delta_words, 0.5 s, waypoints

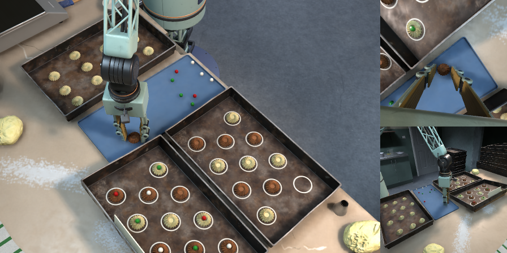R -178 1211 750, 0 100 0, -99 0 11, 52. Base. Camera 2111, 1 84 54, 100 -1 0

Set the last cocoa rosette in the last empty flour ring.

R left 1 tipaway 0 close 18 B500500501
